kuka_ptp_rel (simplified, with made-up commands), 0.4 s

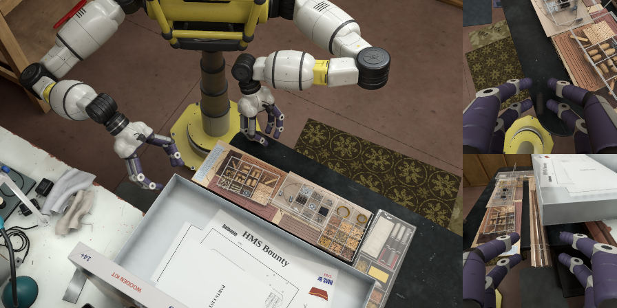R joints 66 44 -53 111 78 -64 92, 774 -115 162, 41 65 -64, 84 -54 0, 96, tips 29 -61 234, 29 61 234, -29 61 234, -29 -61 234. L joints 103 36 -101 138 -103 102 51, 511 267 41, 35 30 -89, 65 -76 0, 35, tips 29 30 235, 29 -30 235, -29 -30 235, -29 30 235. Torso joints 560. Camera 1586 178 1766, -49 -3 -87, -5 100 0

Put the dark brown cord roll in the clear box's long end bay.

R: GRIP(96.6)
L: PTP_REL {A1 -0.30, A2 -0.09, A3 -0.23, A4 0.07, A5 -0.41, A6 -0.07, A7 0.22}
L: GRIP(34.6)
